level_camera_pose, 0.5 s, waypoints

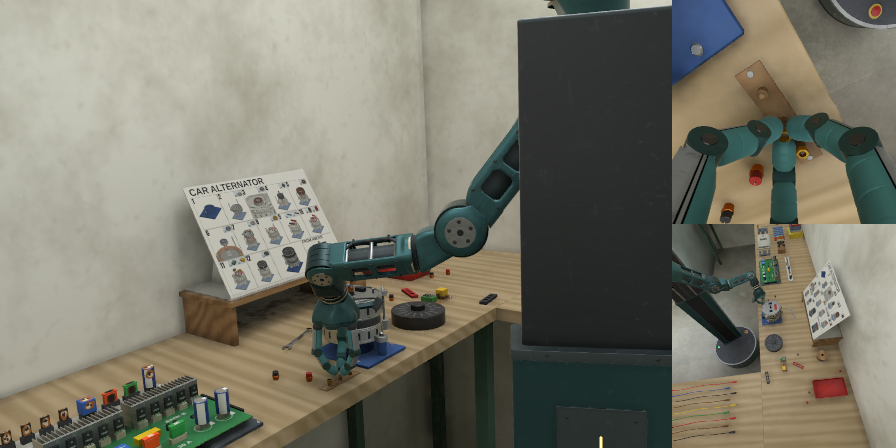R -26 521 1267, 0 100 0, -21 0 -98, 5, tips 0 -10 152, 10 6 152, -10 6 152. Base. Camera 552, -1 18 98, 100 6 0
R494630567500600500479500402005t500500500i500500500m500500500 B500500500

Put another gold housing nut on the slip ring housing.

R498606575500600500468500405000t500509495i489493493m510493494
